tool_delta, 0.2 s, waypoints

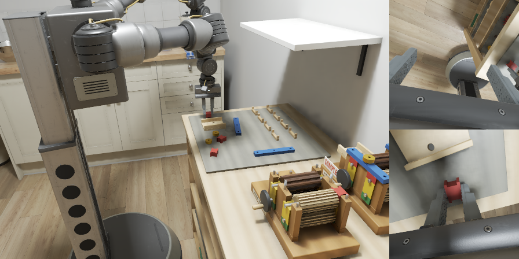R 36 532 1201, 0 100 0, -100 0 -5, 23. L 19 355 1443, 0 100 0, 32 0 -95, 110. Base. Camera 575, -2 46 89, 100 5 0

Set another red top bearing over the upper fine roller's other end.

R612560452500500500477 L500500500 B500500500
